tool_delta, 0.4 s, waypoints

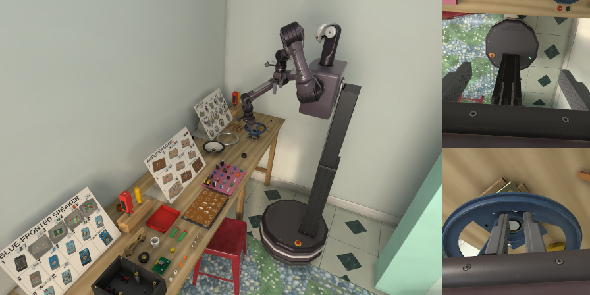R 259 1087 1840, 20 97 13, -51 0 86, 18. L 371 654 1616, 0 100 0, 48 0 88, 110. Base. Camera 1964, 2 57 82, 100 -3 0

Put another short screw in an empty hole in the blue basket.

R422518468500500500500 L500500500500500500500 B500500500
